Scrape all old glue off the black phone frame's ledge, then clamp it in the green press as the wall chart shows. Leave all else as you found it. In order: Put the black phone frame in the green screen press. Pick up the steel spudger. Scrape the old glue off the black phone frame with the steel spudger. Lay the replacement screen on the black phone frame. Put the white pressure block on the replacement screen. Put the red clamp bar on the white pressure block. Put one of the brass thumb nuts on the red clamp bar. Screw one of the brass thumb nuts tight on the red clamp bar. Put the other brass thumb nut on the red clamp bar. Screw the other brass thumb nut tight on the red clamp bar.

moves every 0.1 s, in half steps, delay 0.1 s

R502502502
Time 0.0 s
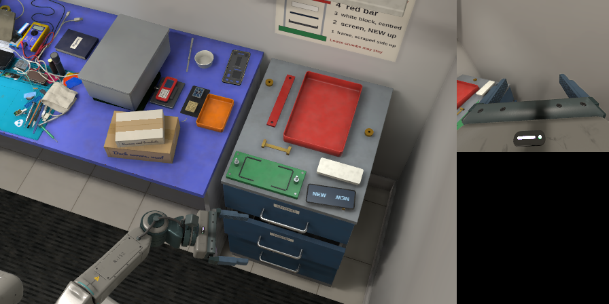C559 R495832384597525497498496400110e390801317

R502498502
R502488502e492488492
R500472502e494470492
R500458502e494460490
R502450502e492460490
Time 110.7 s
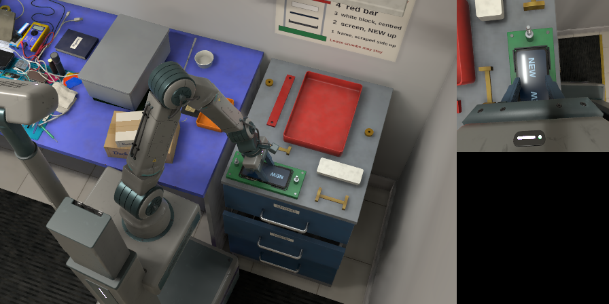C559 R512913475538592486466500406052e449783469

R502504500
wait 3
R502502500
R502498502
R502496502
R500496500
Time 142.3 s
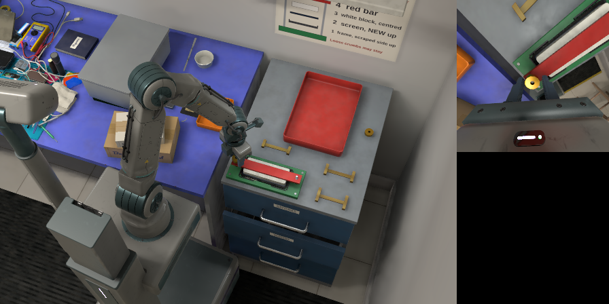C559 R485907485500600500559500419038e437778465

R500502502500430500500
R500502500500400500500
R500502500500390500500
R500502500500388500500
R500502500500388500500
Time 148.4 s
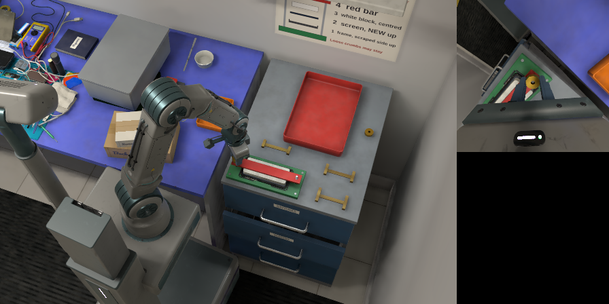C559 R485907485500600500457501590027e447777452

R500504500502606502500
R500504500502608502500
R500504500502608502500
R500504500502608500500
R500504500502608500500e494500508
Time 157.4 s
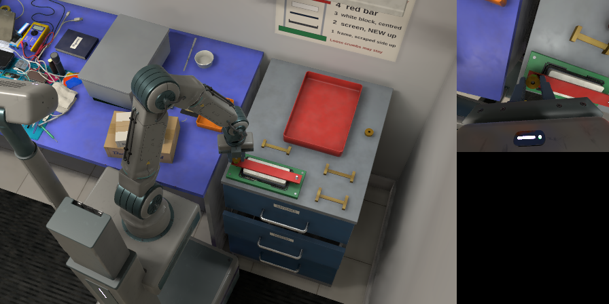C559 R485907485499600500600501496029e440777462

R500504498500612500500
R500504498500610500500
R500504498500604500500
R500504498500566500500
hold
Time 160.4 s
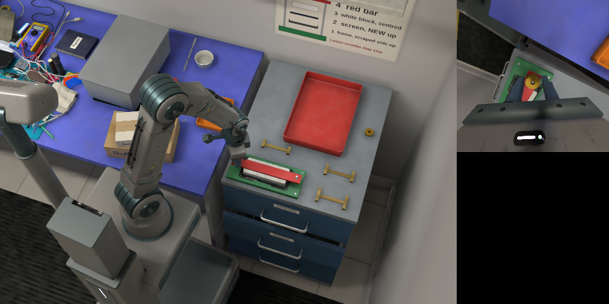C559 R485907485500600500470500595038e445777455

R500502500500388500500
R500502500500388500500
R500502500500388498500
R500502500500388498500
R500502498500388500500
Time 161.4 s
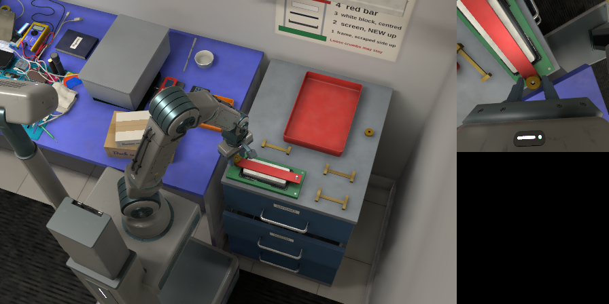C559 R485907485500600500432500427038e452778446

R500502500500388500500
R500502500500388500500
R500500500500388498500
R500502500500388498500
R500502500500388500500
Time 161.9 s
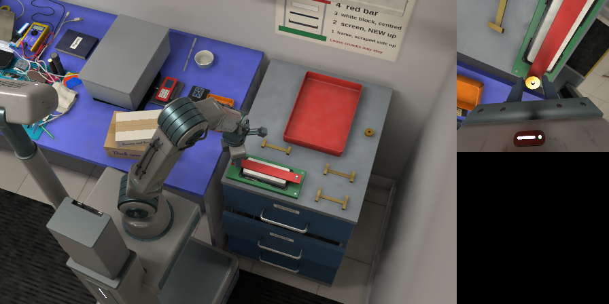C559 R485907485500600500529500404038e458779439

R500502500500396500500e528514464
R500502500500436500500
R500502500500478500500
hold
R500502500500500500462
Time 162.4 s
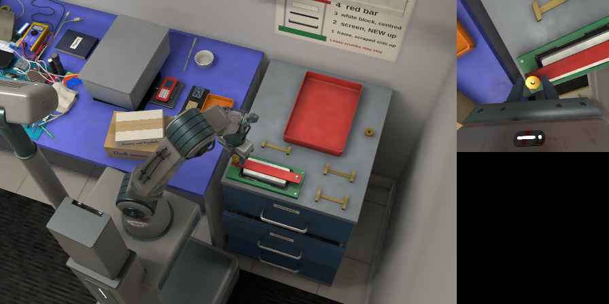C559 R485907485500600500578500438038e463782433

hold
hold
hold
R500502500500508500500
R500502500500548500500
R500504500500588500500
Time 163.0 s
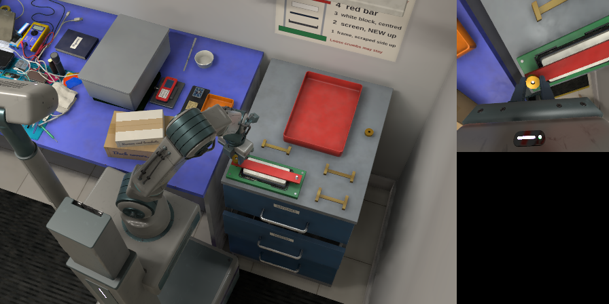C559 R485907485500600500577500436027e462782433

R500504500500608502500
R500504500500612502500
R500504500500612502500
R500504500500612502500
R500504500500612502500
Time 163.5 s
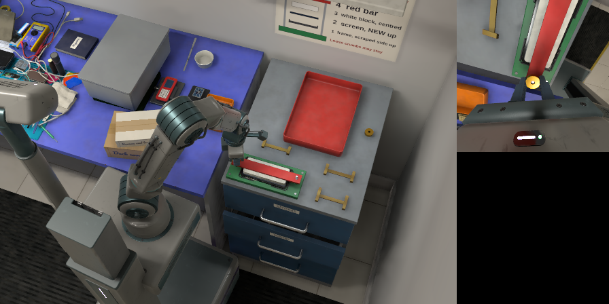C559 R485907485500600500494500400027e456779440

R500504500500612500500
R500504500500612500500
R500504500502612500500
R500504500502612500500
R500504500500612502500
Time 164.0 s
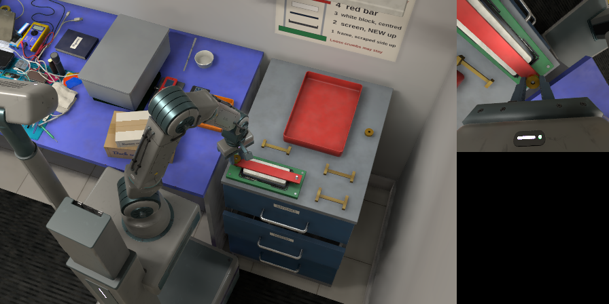C559 R485907485500600500410500455027e451777446

R500504500500612502500
R500504500502612500500
R500504500502612500500
R500504500500612502500
R500504500500612502500e494500510
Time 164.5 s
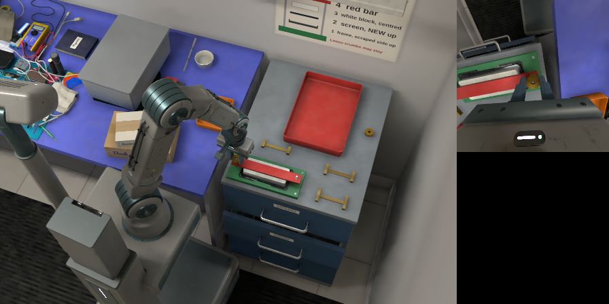C559 R485907485500600500417500555027e447777451

R500504500500612502500
R500504500502612502500
R500504500502612500500
R500504500502612500500
R500504500502612500500
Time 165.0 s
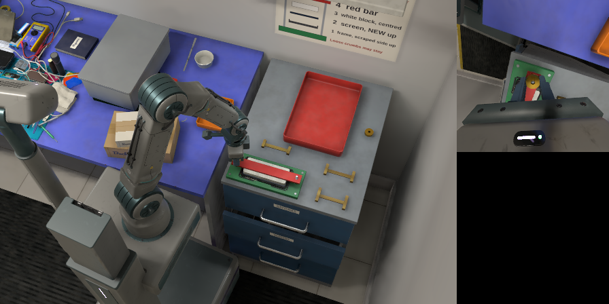C559 R485907485500600499506501600027e445777455

R500504500502612500500
R500504500502612500500
R500504500502612500500
R500504500502612500500
R500504500502612500500
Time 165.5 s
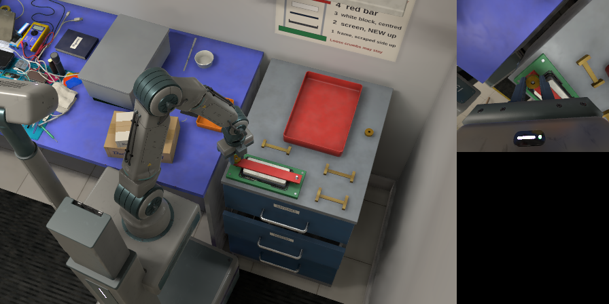C559 R485907485500600499584501554027e441777460

R500504498502612500500
R500504498502612500500
R500504498500606500500e490502516
R500504500500570500500
R500504500500532500500
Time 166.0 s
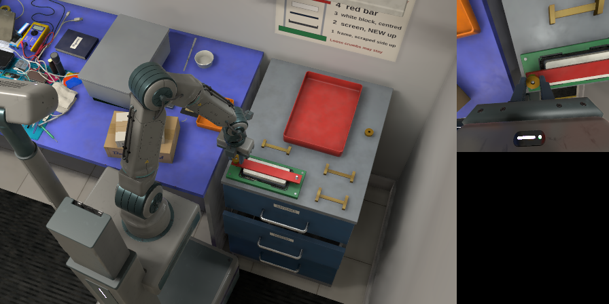C559 R485907485500600500586500450027e438778465

hold
hold
R500504500500504500512
hold
hold
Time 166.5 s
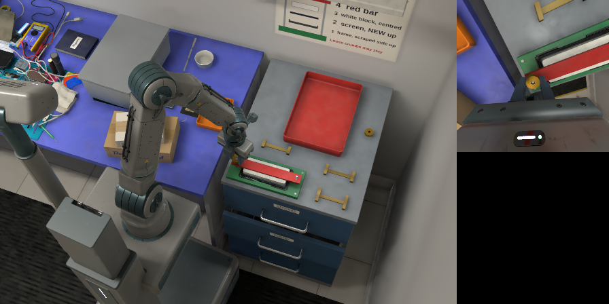C559 R485907485500600500580500440030e438778466

hold
hold
hold
R500502500500500500460
hold
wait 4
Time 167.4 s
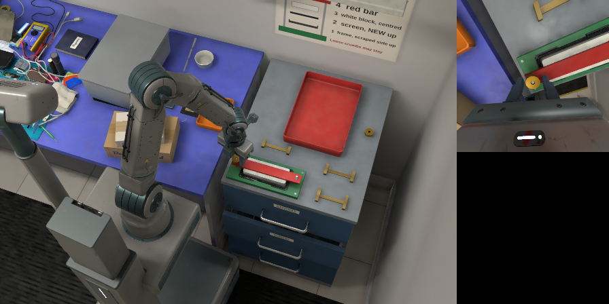C559 R485907485500600500579500439040e438778466

hold
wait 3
R500502500500520500500
R500502500500540500500
R500502500500552500500
R500502500500550500500
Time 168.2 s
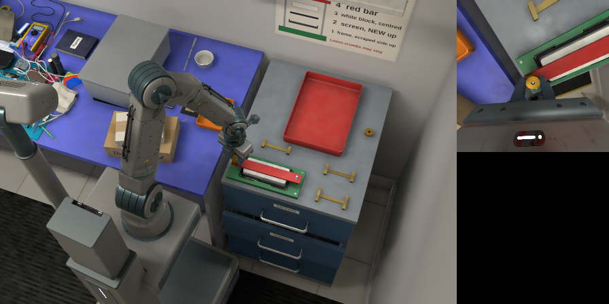C559 R485907485500600500571500430029e437778467

R500502500500532500500
hold
hold
R500502500500502502511
hold
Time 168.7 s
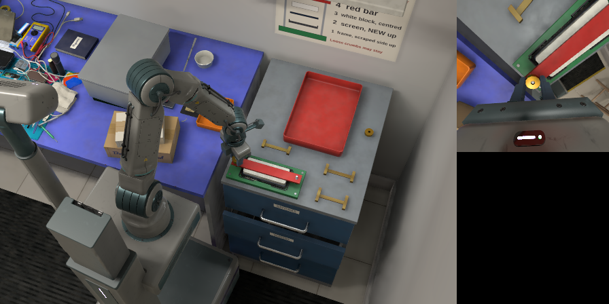C559 R485907485500600500554500416029e436778468

R500502500500502500500
hold
hold
hold
R500504500500454500500
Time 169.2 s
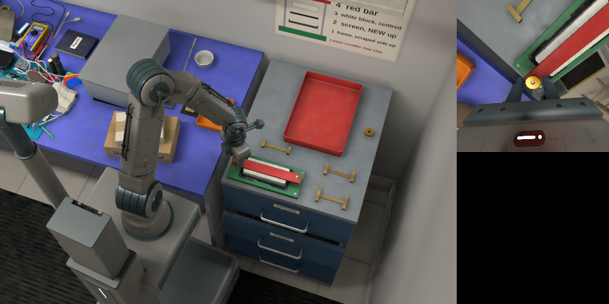C559 R485907485500600500553500415040e436779468

R500504500500406500500
R502502498500388500500
R500500500500388500500
R500502500500388500500
R500502500500388500500
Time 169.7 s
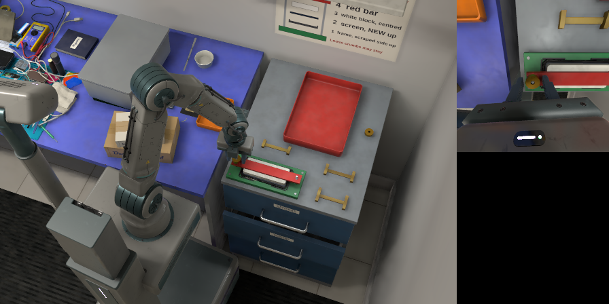C559 R485907485500600500599500484040e439778464

R500502500500388500500
R500502500500388500500
R500502500500388500500
R500502500500388500500
R500502500500388500500
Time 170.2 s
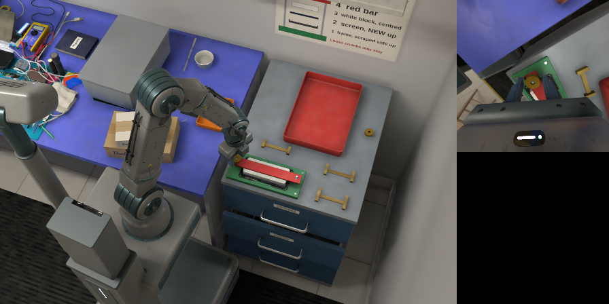C559 R485907485500600500563500578040e443777459

R500502500500388500500
R500502500500388500500
R500502500500388500500
R500502500500388500500
R500502500500388500500e514500476
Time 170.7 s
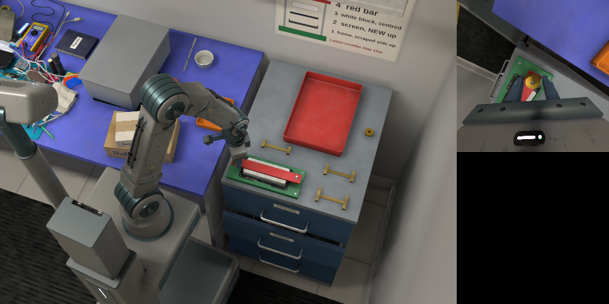C559 R485907485500600500464500593040e446777455

R500502500500388500500
R500500500500396498500
R500486500500434500500
R504472500500474500500
R520470504498486500500
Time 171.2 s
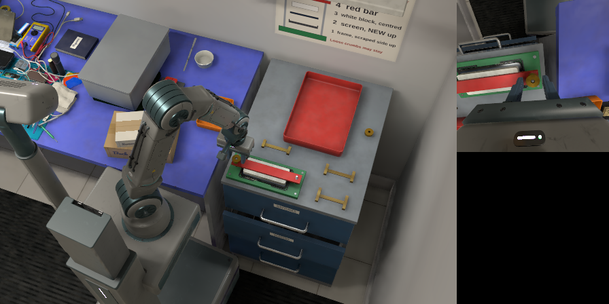C559 R485905485500600500407500538040e448777450

R538476510494480500500
R554486514492472502500
R564494514492468502500
R568498516490466502500
R568498516490464500500
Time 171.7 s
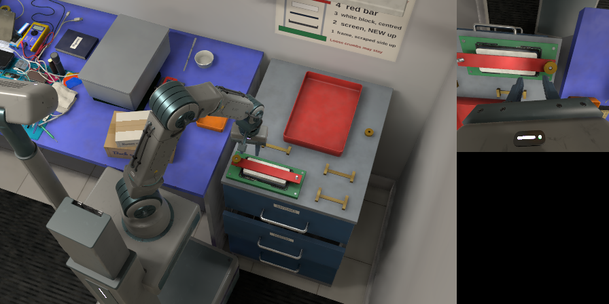C559 R498900488499600494401500515040e452778450

R566498516490464498500
R568500514492466498500
R568502516492466498500
R568502516490464498500
R568500516490464496500
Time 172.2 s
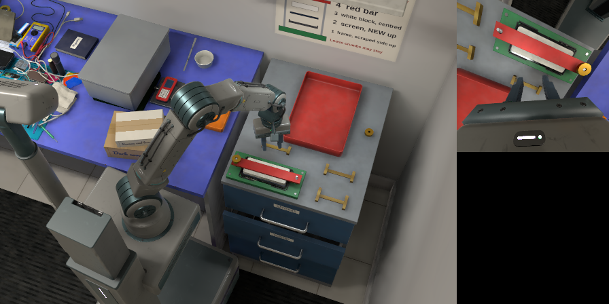C559 R516899492503599485402500482040e464785455

R570502516492464496500
R570504516492466496500
R570504516492466496500
R568504518492464494500
R570504518492464494500
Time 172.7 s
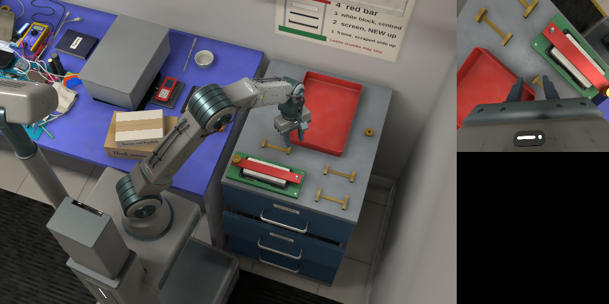C559 R535899497511597480413500451040e474793459

R570504518492464492500
R570504518492464492500
R570502518494466492500
R570504520494466492500
R570506518494464492500
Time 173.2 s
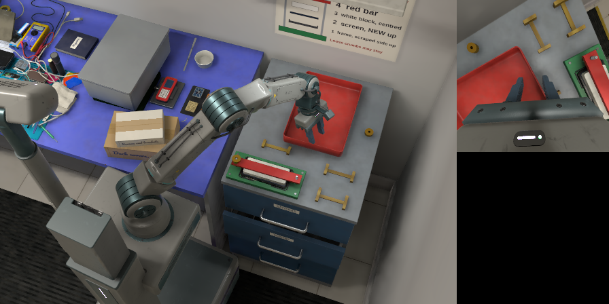C559 R554900502524595479434500425040e482802463

R570506520496464492500e530534498
R570506518496464490500
R570506518496464490500
R570508522496464490500
R572510520498466490500
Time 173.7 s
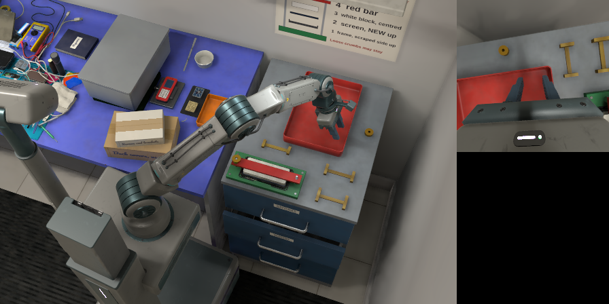C559 R573901507537592485463500407040e489812463

R570510520500466490500
R568510522500464488500
R568512522498464488500
R564514520498468490500
R544522512500478494500
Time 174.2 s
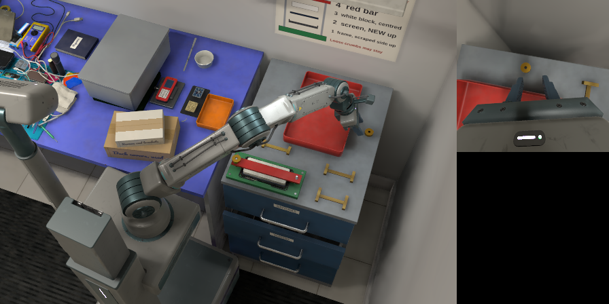C559 R592904513548588498495500400040e497824463

R520528506
R504520502500498498500
R500508502
hold
hold
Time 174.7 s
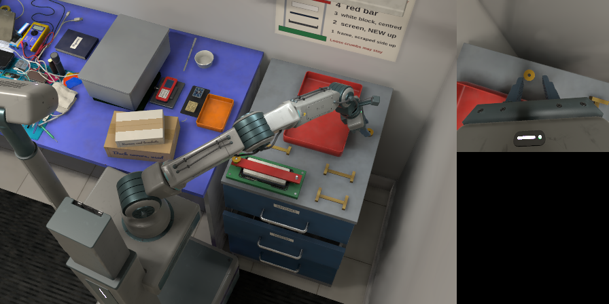C559 R596908515550587501502500400040e500830463

R504514506
R510526510
R514538512
R516538510
R516532506
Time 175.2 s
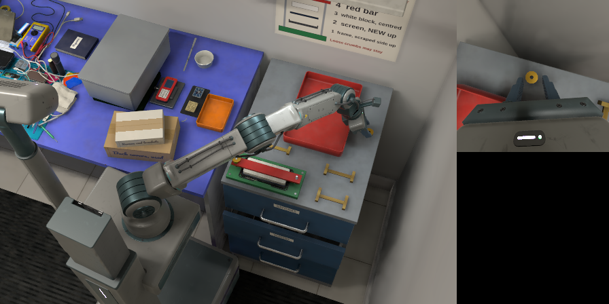C559 R598913517550587501502500400040e501836465

R514526502
R508516502
R504510502
R502506500
hold
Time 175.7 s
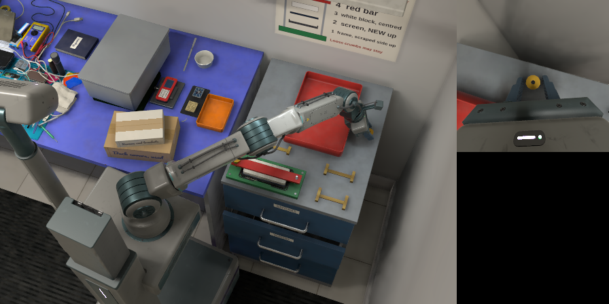C559 R601918517550587501502500400040e503843468

hold
R500502500500500500460
hold
hold
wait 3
R500492500
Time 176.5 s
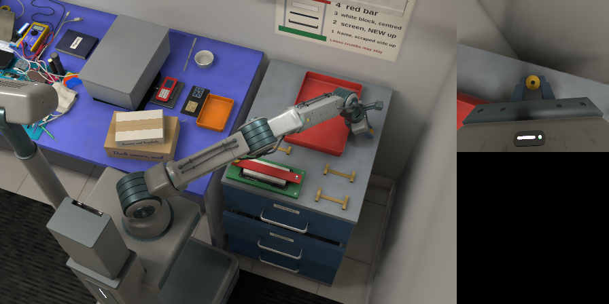C559 R601918517550587501502500400028e503844468

R500478500
R498458498
R492446494
R476446482500504500500
R456456468500508500500
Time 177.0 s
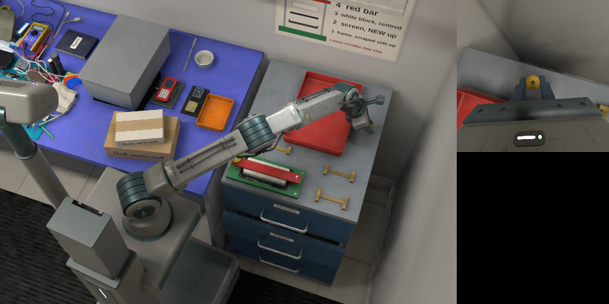C559 R600908517550587501502500400028e502838466

R436468452500512500500
R420478440500516502500e456394460
R412486434500518502500e450402464
R412490432500516502500
R412492434498516502500
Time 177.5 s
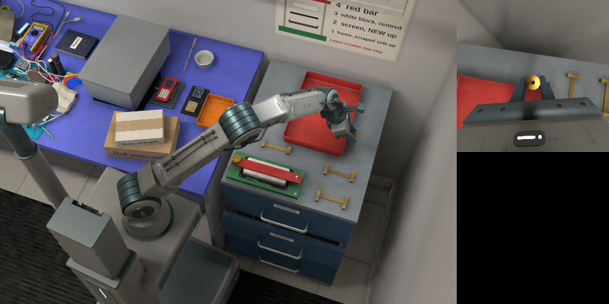C559 R583901503550586496490501400028e492812458

R412492434498518502500
R412494434500518500500
R410496434500516500500
R412498434498516502500
R412500434498518502500
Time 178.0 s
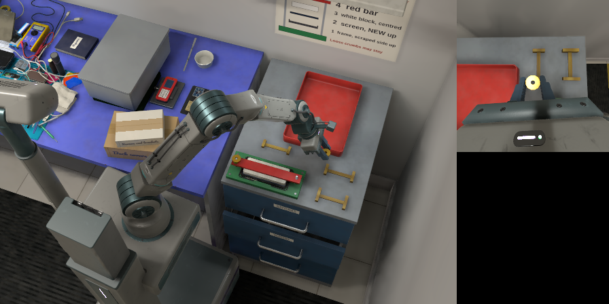C559 R557899483549586487474501404028e475793454

R412504434500518502500
R416506436500516500500
R436514450500512500500
R458522468498508502500
R480518486498504502500
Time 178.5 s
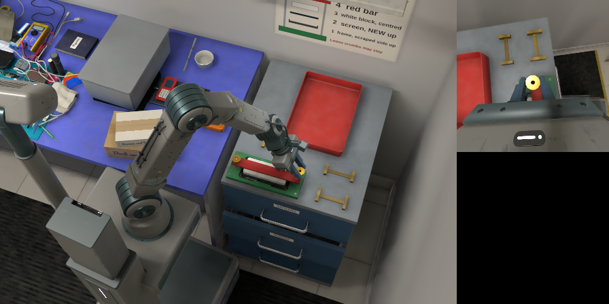C559 R536900467546587481461501408028e461783451

hold
hold
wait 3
R502504502
R502506504
hold
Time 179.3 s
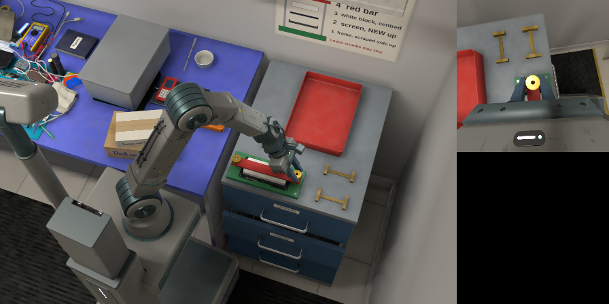C559 R535902466545587480460500409028e460783452

R500504504
hold
hold
hold
R500504500
R502508500
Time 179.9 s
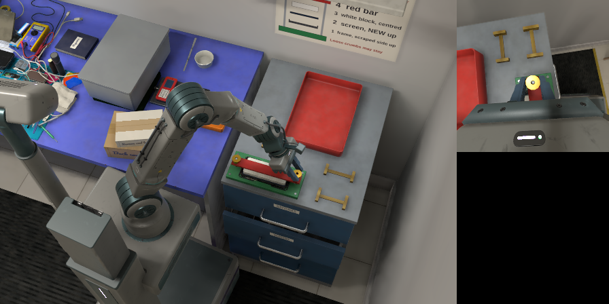C559 R535902467545587480460500409028e461783453

R502512498
R500512498
R498512500
R500512500
R500508500
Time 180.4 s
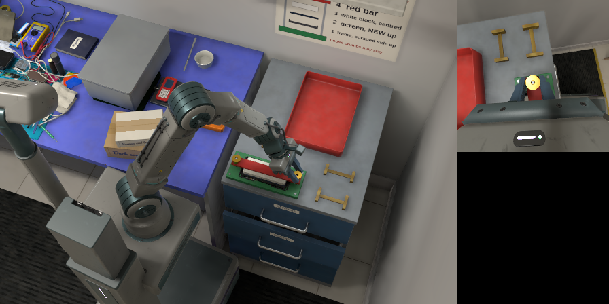C559 R535904467546587480460500409028e462784454

R500506500
hold
hold
R500502500500500500512
hold
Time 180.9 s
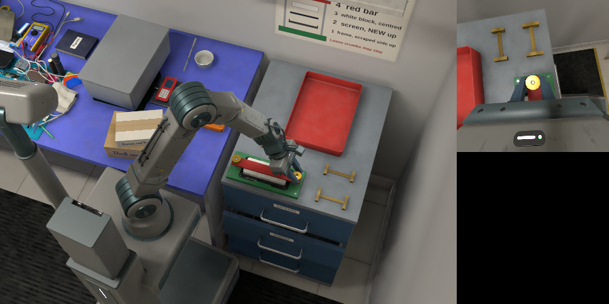C559 R535905467545587480460500408028e463784454

hold
hold
R500502500502500502500
R500502500502500504500
R500504498504500510500
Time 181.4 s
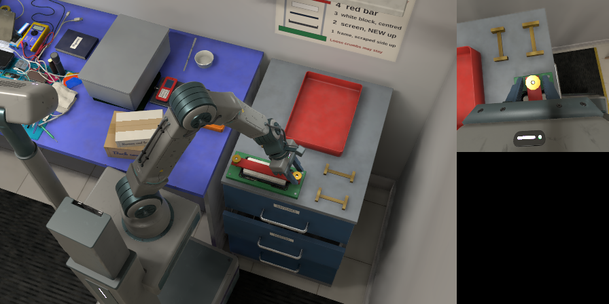C559 R535905467545587481460500408040e463784454

R500504500508500520500
R500504500512502526500
R498504500514500528500
R498504500514500530500
R498504500514500530500
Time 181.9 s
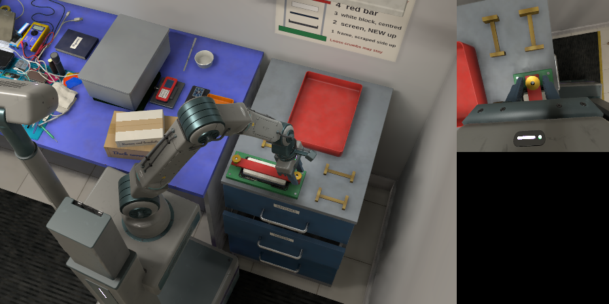C559 R535906467526596488459500409040e468786444

R498506502514500528500
R496506502512498526500
R498504500510498522500
R498502500508500516500
R498502500504500508500
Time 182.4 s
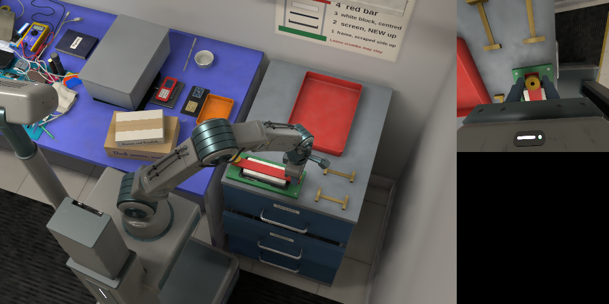C559 R534907467503600499460500409040e476791432

R500502500502500504500
hold
hold
R500502502500500500460
hold
